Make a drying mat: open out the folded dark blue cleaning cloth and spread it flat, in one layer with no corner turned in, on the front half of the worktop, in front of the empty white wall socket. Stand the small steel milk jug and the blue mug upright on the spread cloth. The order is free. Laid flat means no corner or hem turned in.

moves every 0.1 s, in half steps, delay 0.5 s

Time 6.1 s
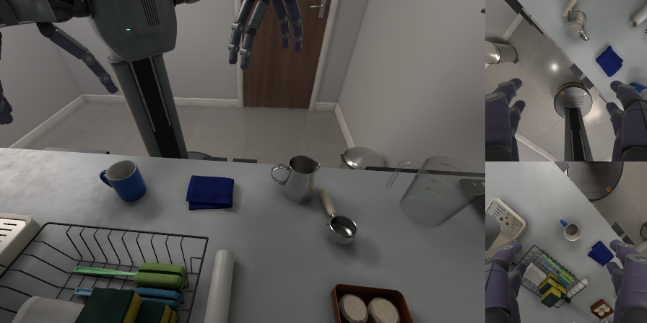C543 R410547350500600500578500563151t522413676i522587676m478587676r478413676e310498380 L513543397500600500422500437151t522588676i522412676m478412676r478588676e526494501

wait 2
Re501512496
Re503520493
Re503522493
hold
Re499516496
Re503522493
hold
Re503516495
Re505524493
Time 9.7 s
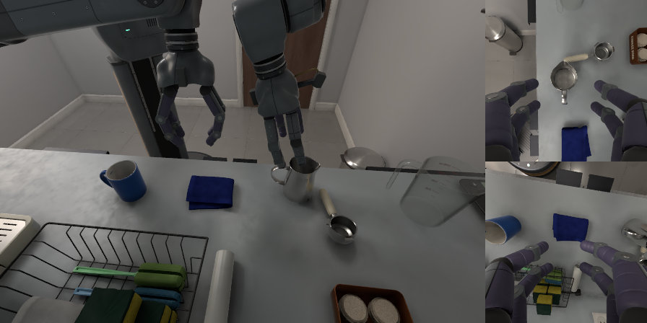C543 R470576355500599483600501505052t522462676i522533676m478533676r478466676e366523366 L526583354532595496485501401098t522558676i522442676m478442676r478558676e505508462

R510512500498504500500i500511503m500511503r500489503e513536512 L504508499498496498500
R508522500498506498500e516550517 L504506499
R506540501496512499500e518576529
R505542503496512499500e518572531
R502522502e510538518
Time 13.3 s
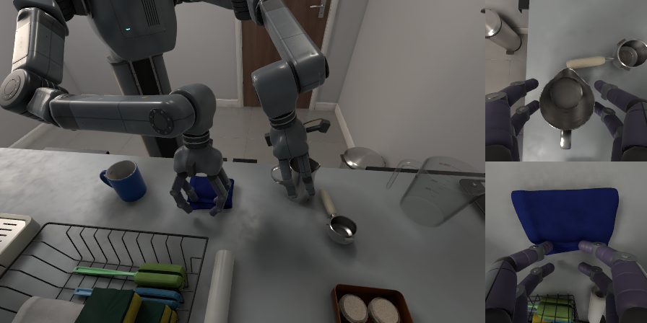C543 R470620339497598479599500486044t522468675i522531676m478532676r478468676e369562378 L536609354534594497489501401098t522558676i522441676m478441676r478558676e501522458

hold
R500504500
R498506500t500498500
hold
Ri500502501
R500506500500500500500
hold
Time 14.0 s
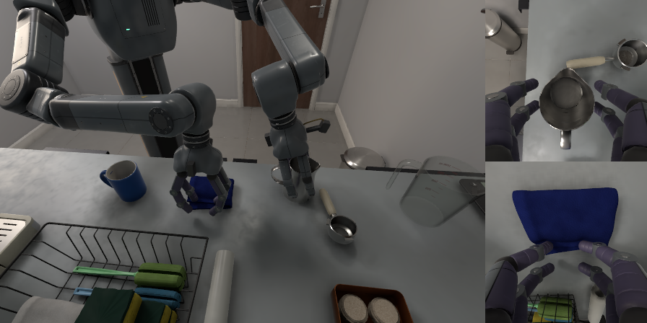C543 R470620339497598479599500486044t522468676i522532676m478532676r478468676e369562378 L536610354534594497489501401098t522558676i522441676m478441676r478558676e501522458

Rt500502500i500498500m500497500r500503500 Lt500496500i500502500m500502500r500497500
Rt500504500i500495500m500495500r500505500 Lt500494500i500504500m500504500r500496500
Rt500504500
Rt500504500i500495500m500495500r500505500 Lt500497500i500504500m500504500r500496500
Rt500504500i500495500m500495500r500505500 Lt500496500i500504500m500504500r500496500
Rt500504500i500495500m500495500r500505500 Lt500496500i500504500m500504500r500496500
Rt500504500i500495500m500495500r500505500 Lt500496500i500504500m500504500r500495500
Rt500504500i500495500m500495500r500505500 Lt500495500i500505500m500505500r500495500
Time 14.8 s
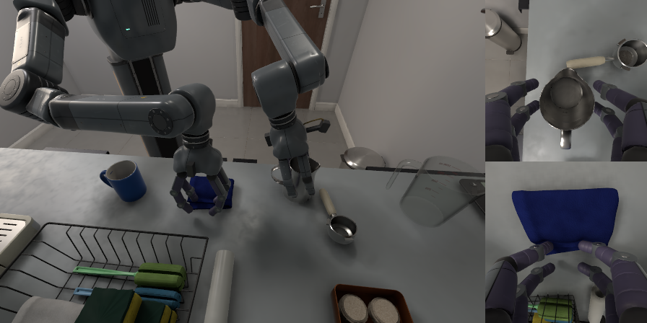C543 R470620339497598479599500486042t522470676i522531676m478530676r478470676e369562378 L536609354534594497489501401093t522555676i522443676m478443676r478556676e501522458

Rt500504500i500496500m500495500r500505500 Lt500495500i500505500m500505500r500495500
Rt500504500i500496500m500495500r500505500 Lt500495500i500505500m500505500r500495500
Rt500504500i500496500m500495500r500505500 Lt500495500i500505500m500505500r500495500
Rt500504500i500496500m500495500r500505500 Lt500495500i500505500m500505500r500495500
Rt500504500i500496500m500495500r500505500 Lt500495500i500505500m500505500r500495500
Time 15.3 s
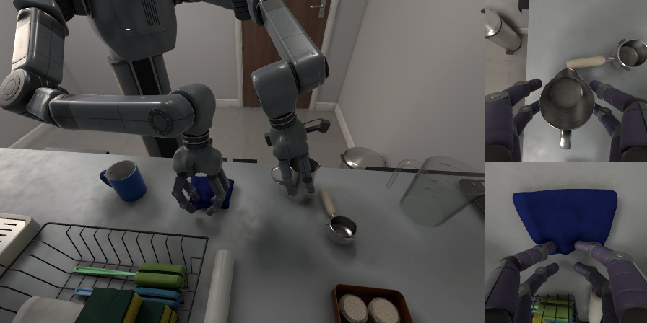C543 R470620339497598479599500486029t522475676i522524676m478522676r478477676e369562378 L536609354534594497489501401081t522549676i522448676m478448676r478550676e501522458

Rt500504500i500496500m500495500r500505500 Lt500495500i500505500m500505500r500500499
Rt500504500i500496500m500495500r500505500 Lt500501500i500505500m500500499
Rt500504500i500495500m500495500r500505500 Lt500499500i500501500m500501500r500499500
Rt500505500i500495500m500495500r500505500 Lt500493499i500508499m500509499r500490499
Rt500505500i500495500m500495500r500505500 Lt500486497i500515496m500517497r500482497
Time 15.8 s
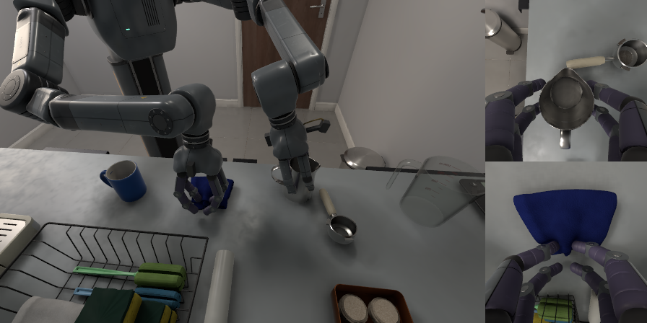C543 R470620339497598479599500486019t522480676i522519676m478515676r478484676e369562378 L536609354534594497489501401067t522542676i522455676m478455676r478544676e501522458

Rt500501500i500499500m500494500r500506500 Lt500483496i500523494m500524495r500476495
Rm500493499r500507499 Lr500478495
Rt500507498i500491497m500491496r500509496
Rt501513495i500483493m500483491r500517491
Rt501518492i500475489m500476486r500524486
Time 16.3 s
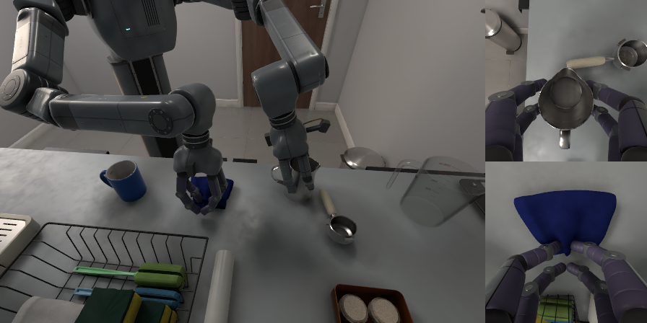C543 R470620339497598479599500486013t522484676i522517676m478509676r478491676e369562378 L536609354534594497489501401062t522540676i522459676m478457676r478542676e501522458

Rr500523487
Rt500515493
Rm500477488
hold
R500502498 L500498500
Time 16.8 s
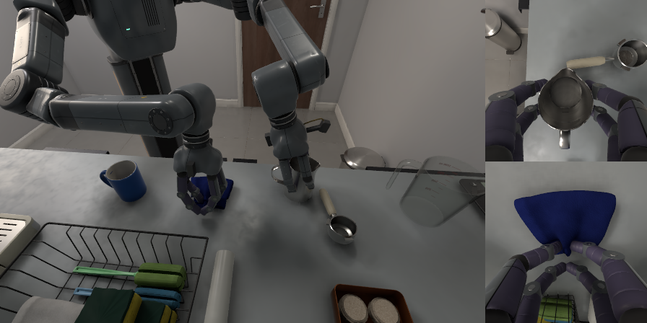C543 R470620339497598479599500486009t522486676i522515676m478507677r478493677e369562378 L536609354534594497489501401058t522538676i522461676m478459676r478540676e501522458

R498484502 L502482500500506500500
R499464506 L504460501500512500500
R502444512 L513444504500518500500
R502432522 L522438506500522500500
R504430532496500501500 L545448510500526500500
R506436540492498502500 L567466509498530500500
R507442547488496502500e508498500 L584484510498530502500
R508444553486496503500e517518513 L592494512500528502500
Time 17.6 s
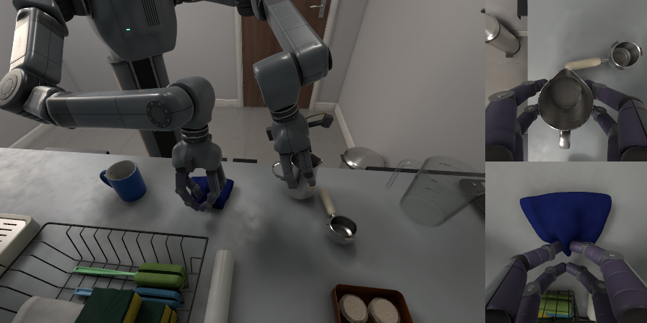C543 R470615340497598479599500486007t522488675i522514676m478506676r478493676e368561377 L536604354534594495483501401058t522538676i522461676m478459676r478540676e504519460

R508452551488498502500e522526518 L593500514500528500500
R504464542490498502500e522522516 L590500513498528498500
R503478524e514512509 L584506510498526498500
R500494508498500500500 L571518508500526500500
L548530505500524500500
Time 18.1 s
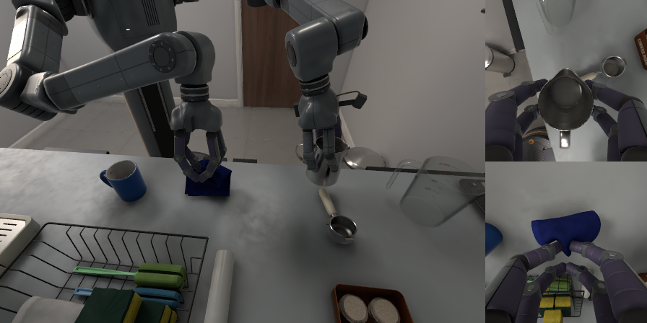C543 R471597350497596472599500488007t522488675i522514676m478506676r478493676e369558376 L553594356531594486458500409058t523538676i522461676m478459676r478540676e511515468

L525538503500518498500
L511524502500510498500
L502506500
hold
hold
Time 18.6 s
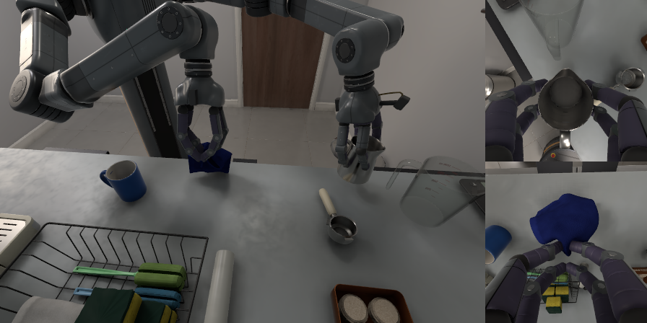C543 R472590357497594466599499490007t522488675i522514676m478506676r478493676e373563379 L575598360525594479436500423058t523538676i522461676m478459676r478540676e512522469

hold
hold
hold
L498496500
hold
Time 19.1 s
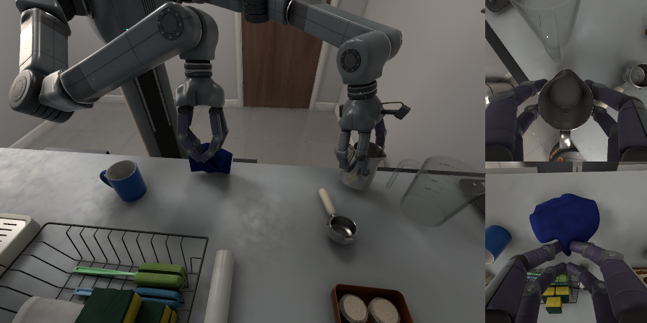C543 R472590357497594466599499490007t522488675i522514676m478506676r478493676e373563379 L577602360524594477431500428058t523538676i522461676m478459676r478540676e510526467

hold
hold
hold
hold
hold
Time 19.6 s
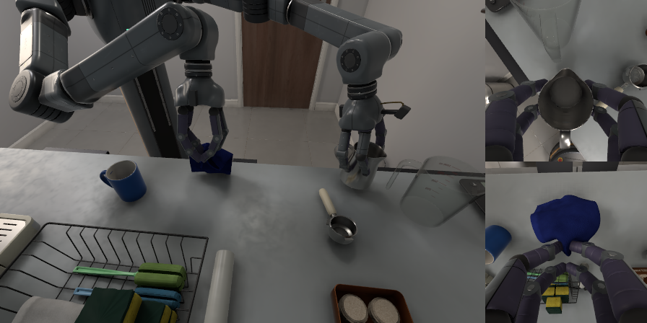C543 R472590357497594466599499490007t522488675i522514676m478506676r478493676e373563379 L577602360525594477431500427058t523538676i522461676m478459676r478540676e510526467

Li501520496m501522495r501478495
hold
hold
hold
hold
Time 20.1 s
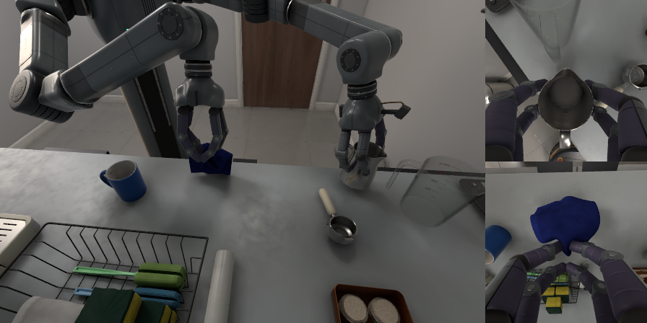C543 R472590357497594466599499490007t522488675i522514676m478506676r478493676e373563379 L577602360525594477431500427058t523538676i522461676m478459676r478540676e510526467

R500500498
R498510482
R495524462
R492532449
R493534442500500502500
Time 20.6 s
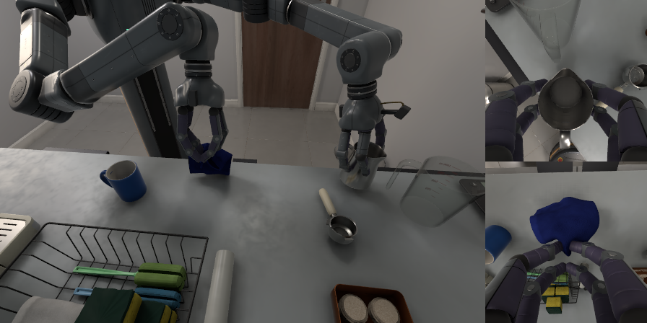C543 R472590357497594466599499490007t522488675i522514676m478506676r478493676e373563379 L577602360525594477431500427058t523538676i522461676m478459676r478540676e510526467

R492534438502500502500
R492532438506500499500
R492530436509500496500
R492530436512500498500
R493532444514498497500
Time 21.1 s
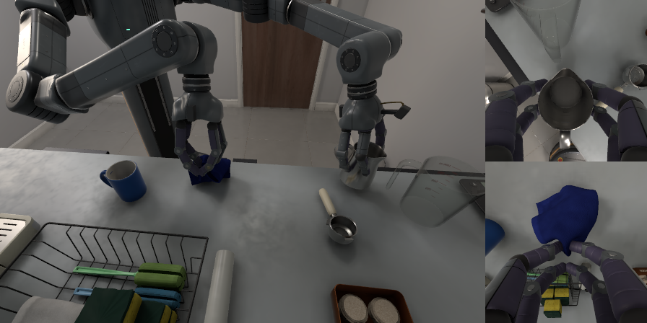C543 R471596348496594466599500489007t522488675i522514676m478506676r478493676e371563378 L577602360525594477431500427058t523538676i522461676m478459676r478540676e511526467

R495534454512498498500
R496536470506500499500
R498538488
R498538498
R498536502
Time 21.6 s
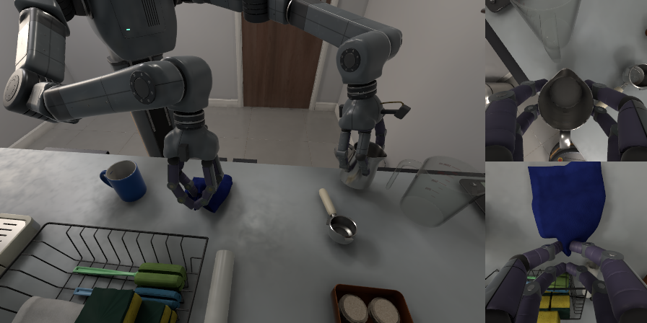C543 R469605331497597475599501489007t522488675i522514676m478506676r478493676e371561378 L577602360525594477431500427058t523538676i522461676m478459676r478540676e511526468

R500522502
R500506502
hold
hold
hold
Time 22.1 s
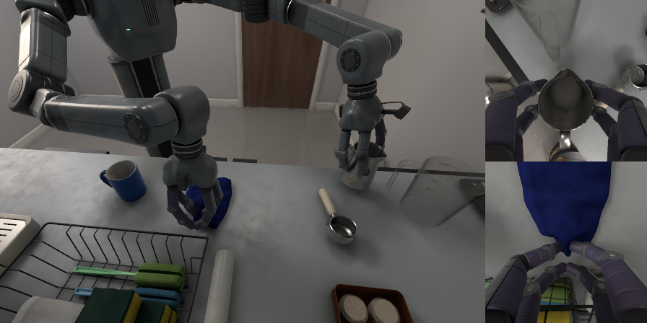C543 R469616326497598479599501490007t522488675i522514676m478506676r478493676e372562378 L577602360525594477431500427058t523538676i522461676m478459676r478540676e510526467

hold
Rt500512495i500481492m500481490r500519490
Rt500501498i500494497m500497496r500503496 Li501520495m501522495r501478494
Rt500489500i500509500m500516499r500485499 Li501520495m501522495r501478494
Rt500485500i500515500m500522500r500479500 Li501520495m501522495r501478494
Rt500485500i500516500 Li501521495m501522495r501478494
Rt500491501i500510501 Li501521496m501522495r501478495
Rt500498500i500503500 Li501521496m501522495r501478495
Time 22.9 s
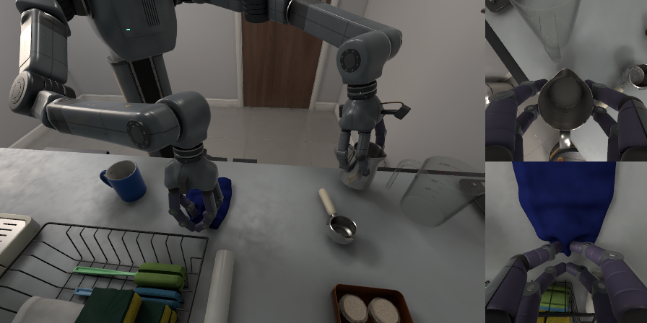C543 R469618326497598479599501490007t522487676i522514676m478506676r478493676e372563379 L577602360525594477431500427058t523538676i522461676m478459676r478540676e510526467

Li501521496m501522495r501478495
R500486500i500499500 Li501521495m501522495r501478494
R500462500t500501500 Li501521495m501522495r501478494
R497440507 Li501521495m501522495r501478494
R493426516502500500500 Li501521495m501522495r501478494
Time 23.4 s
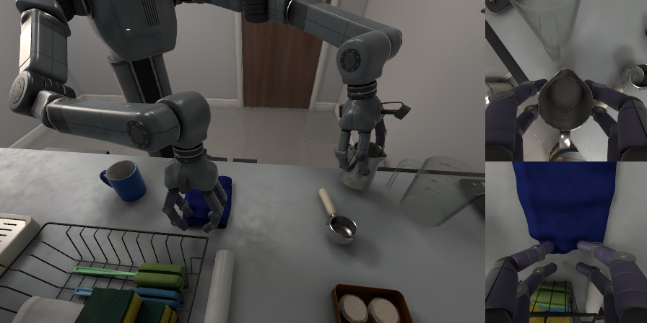C543 R469618326497598479599501490040t522470676i522529676m478528676r478472676e372563379 L577602360525594477431500427058t523538676i522460676m478459676r478540675e510526467

R487428535508500498500 Li501521495m501522495r501478495
R479438561516500499500 Li501521495m501522495r501478495
R475450578520500498500 Li501521495m501522495r501478494
R472454585522502498500 Li501521495m501522495r501478494
R473460581520502498500e485518509 Li502521495m502522495r501478494
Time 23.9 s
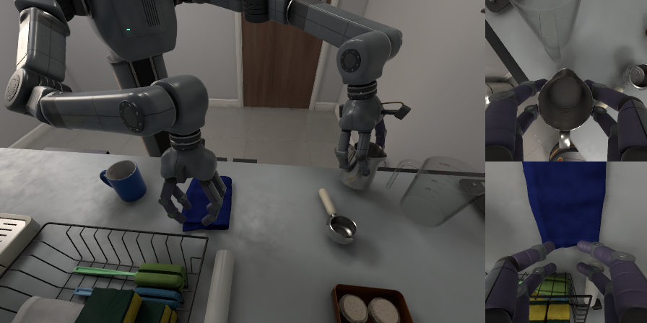C543 R469608327498598479599500490038t522471676i522529676m478529676r478472676e372561378 L577602360525594477431500427058t523538676i522460676m478458676r478540675e510526467

R478468565516500499500 Li502521495m502522495r502478495
R486482543512500500500 Li502521495m502522495r502478495
R494494520 L500498500i502521495m502522495r502478494
R499500504502500502500 Li502521495m502522495r502478494
Li502521495m502522495r502478494
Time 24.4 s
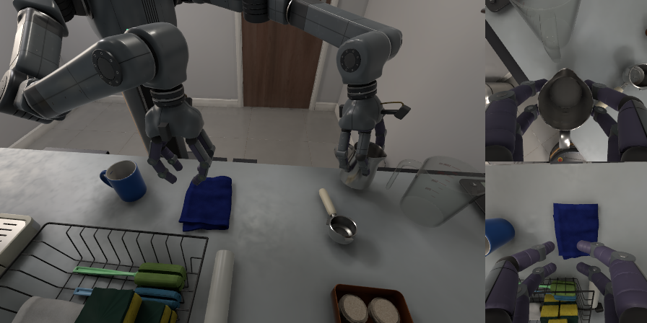C543 R462593346500600493599499489038t522472676i522529676m478529676r478472676e366561377 L577602360525594477431500427058t523538676i522460676m478458676r478540675e510526467

Li502521495m502522495r502478495
R500512498500498500500 Li502521495m502522495r502478495
R498532492500496500500 Li502521495m502522495r502478494
R499558486500494502500 Li502521495m502522495r502478494
R502578481500492502500 Li502521495m502522495r502478494
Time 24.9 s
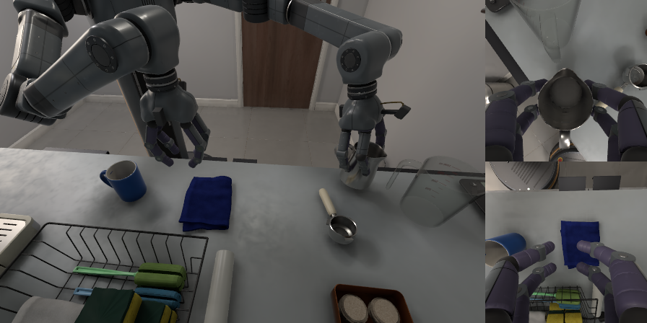C543 R460589353501600500599499489038t522472676i522529676m478529676r478472676e364564378 L577602360525594477431500427058t523538676i522460676m478458676r478540675e510526467

R500582482500492500500 Li502521495m502522495r502478495
R500568488500494498500 Li502521495m502522495r502478495
R498552492 Lt499485496i502521495m502522495r502478494
R499544496500498500500 Li502521495m502522495r502478494
R500538498 Li502521495m502522495r502478494
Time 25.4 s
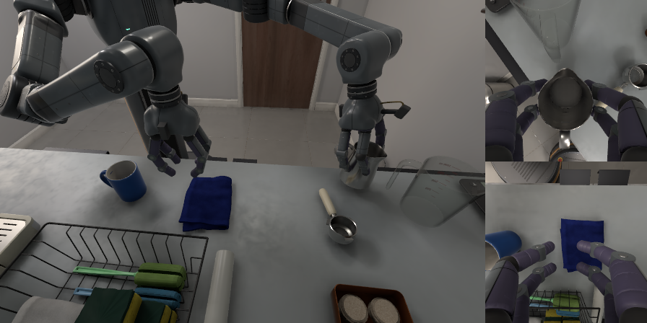C543 R460599351499600500600501493038t522472676i522529676m478529676r478472676e363565379 L577602360525594477431500427058t523538676i522460676m478458676r478540675e510526467

R500536500 Li502521495m502522495r502479495
R500528500 Li502521495m502523495r502479495
Li502521495m502523495r502479495
Li502521495m502523495r502479495
R498500502 Li502521495m502523495r502479495
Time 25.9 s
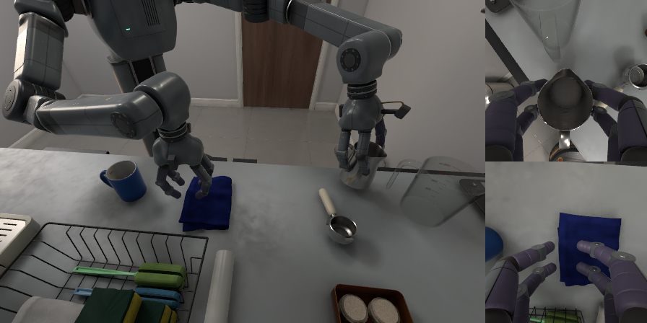C543 R460615348499600501600501497038t522472676i522529676m478529676r478472676e362569381 L577602360525594477431500427058t522537675i522460676m478458676r478540675e510526467

Li502521495m502523495r502479495
R500500500 Li502521495m502522495r502479495
Rt500504500i500495500m500495500r500505500 Li502521496m502522495r502478495
Li502521496m502523495r502479495
Rt500504500i500495500m500495500r500505500 Li502521495m502523495r502479495
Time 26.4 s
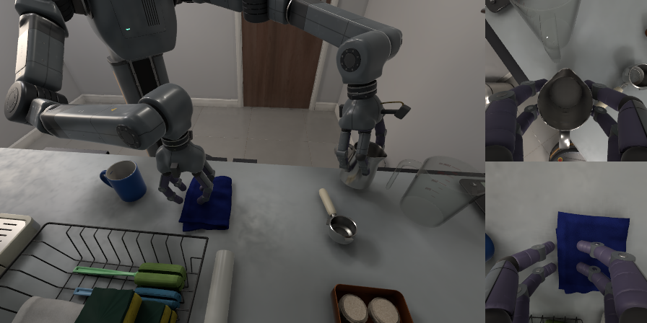C543 R460620348499600501600501497037t522472676i522529676m478528676r478472676e361570382 L577602360525594477431500427058t522538675i522460676m478458676r478540675e510526467

Rt500504500i500495500m500495500r500505500 Li502521495m502523495r502479495
Rt500504500i500495500m500495500r500505500 Li502521495m502523495r502479495
Rt500504500i500495500m500495500r500505500 Li502521495m502523495r502479495
Rt500504500i500495500m500494500r500506500 Li502521495m502523495r502479495
Rt500504500i500495500m500495500r500506500 Li502521495m502523495r502479495
Rt500504500i500495500m500494500r500506500 Li502521495m502523495r502479495
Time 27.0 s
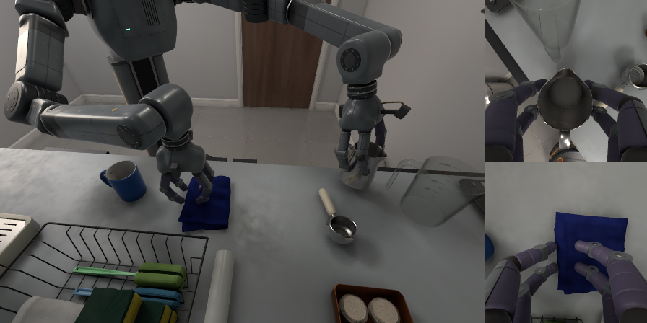C543 R460620348500600501600500497029t522475676i522524676m478524676r478476676e361570382 L577602360525594477431500427058t522537675i522460676m478458676r478540675e510526467

Rt500504500i500495500m500494500r500506500 Li502521495m502523495r502478495
Rt500504501i500495500m500494500r500506500 Li502521495m502523495r502478495
Rt500504501i500495500m500494500r500506500 Li502521495m502523495r502479495
Rt500505500i500494500m500493499r500507499 Li502521496m502523496r502479495
Rt500507500i500494500m500492499r500508499 Li502521496m502523496r502479495
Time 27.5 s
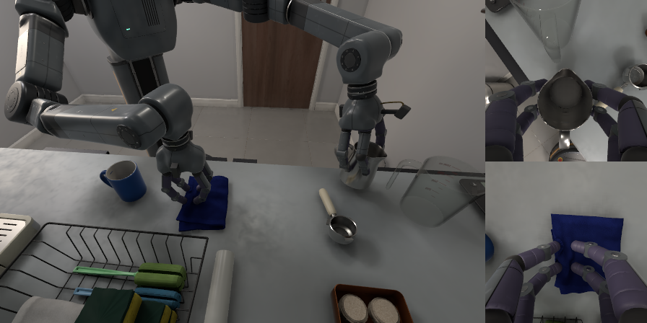C543 R460620348500600501600500497017t522482676i522518676m478517676r478483676e361570382 L577602360525594477431500427058t522537675i522460676m478458676r478540675e510526467

Rt500507499i500494499m500496498r500506498 Li502521496m502523495r502479495
Rt500507499i500493499r500505498 Li502521495m502523495r502479495
Rt500503499i500495499m500497498 Li502521495m502523495r502479495
Rt500508496i500489495m500487495r500514494 Li502521495m502523495r502479495
Rt500514493i500481490m500478491r500522490 Li502521495m502523495r502479495
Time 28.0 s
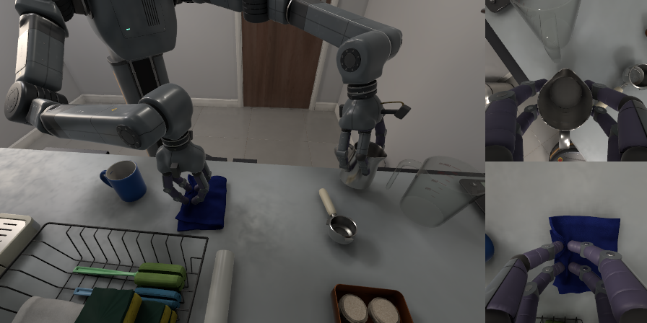C543 R460620348500600501600500497005t522487677i522512676m478513677r478488678e361570382 L577602360525594477431500427058t522537675i522460676m478458676r478540675e510526467

Rt500518491i500475487m500473487r500527486 Li502521495m502523495r502479495
Li502521495m502523495r502479495
Li502521495m502523495r502479495
Li502521495m502523495r502479495
Li502521495m502523495r502479495
Li502521495m502523495r502479495
R500494500 Li502521495m502523495r502479495
R504474499 Li502521495m502523495r502479495
R508454500 Li502521495m502523495r502479495
R513440502498502498500 Li502521495m502523495r502479495
R516432501 Li502521495m502523495r502479495
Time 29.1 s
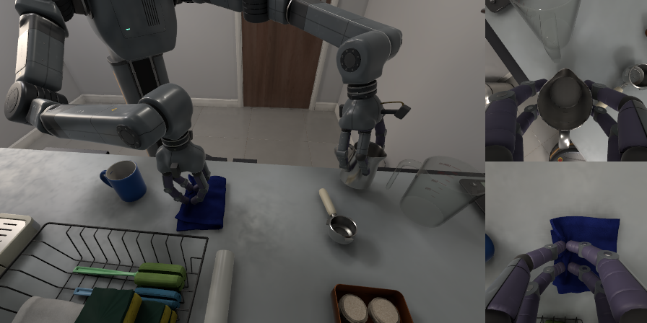C543 R460620348499600501600501497000t522491676i522510677m478511677r478490677e361570382 L577602360525594477431500427058t522537675i522460676m478458676r478540675e510526467

R525424501499502494500 Li502521495m502523495r502479495
R531420502500502488500 Li502521495m502523495r502479495
R537418503499500486500e524486495 Li502521495m502523495r502479495
R541416502499502484500 Li502521495m502523495r502479495
R545418503499502484500 Li502521495m502523495r502479495
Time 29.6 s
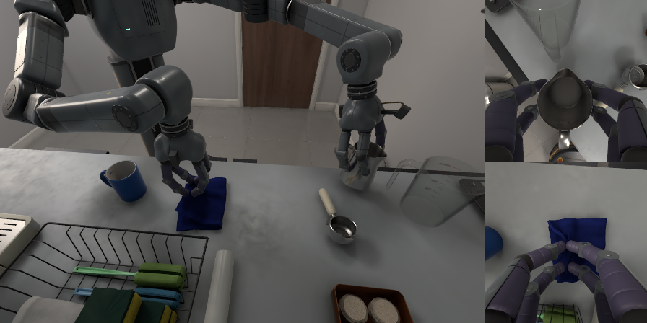C543 R462609348500600500600500497000t522492676i522510677m478511677r478490677e363568380 L577602360525594477431500427058t522537675i522460676m478458676r478540675e510526467

R549420502499502484500 Li502521495m502523495r502479495
R557426499498502482500t500516492m500474488 Li502521495m502523495r502479495
R565436497498502480500 Li502521495m502523495r502479495
R573446498498502482500 Li502521495m502523495r502479495
R580456494497502482500 Li502521495m502523495r502479495
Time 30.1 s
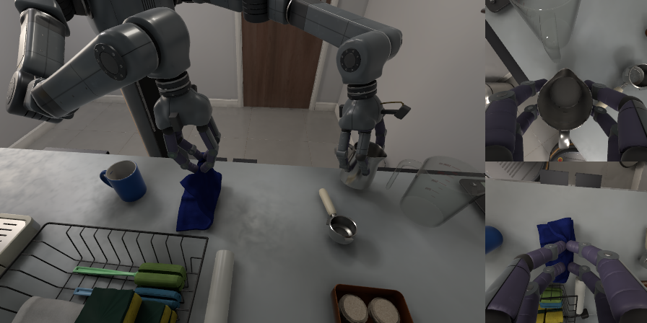C543 R473587349512599499599488495000t522492676i522510677m478511677r478490677e370562378 L577602360525594477431500427058t522537675i522460676m478458676r478540675e510526467

R584468494497502482500 Li502521495m502523495r502479495
R588478493498502482500r500526487 Li502521495m502523495r502479495
R590484490498502480500 Li502521495m502523495r502479495
R589488488496502480500 Li502521495m502523494r502479495
R589490488497502482500 Li502521495m502523494r502479495
